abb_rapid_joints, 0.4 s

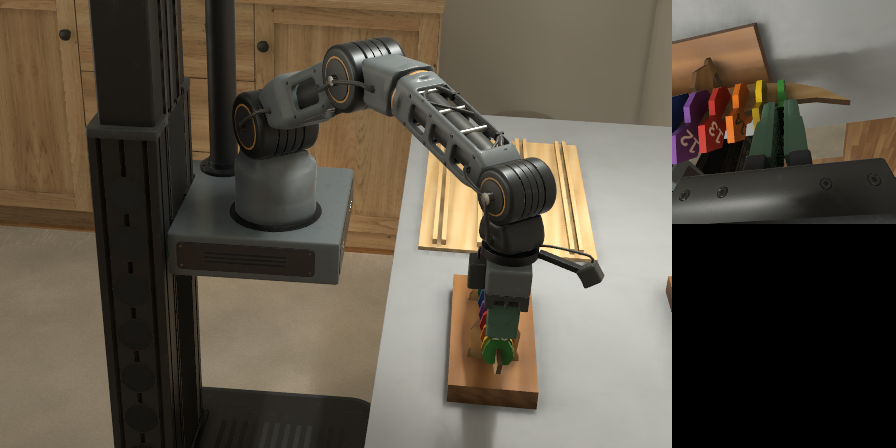R joints 54 52 51 0 78 -52, 417 -487 145, 0 0 -100, -3 -100 0, 6. Torso joints 397. Base. Camera 299 -1675 888, -7 89 -46, 100 9 2
MoveAbsJ [53.8,51.8,50.9,0.1,77.5,-51.9], vmax, fine, tool0;
g_MoveTo 5.6;
Set_torso [396.9];
Set_base [0.0,0.0,0.0];

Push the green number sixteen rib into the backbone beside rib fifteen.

MoveAbsJ [53.8,51.8,52.1,0.1,76.2,-51.9], vmax, fine, tool0;
g_MoveTo 0.2;
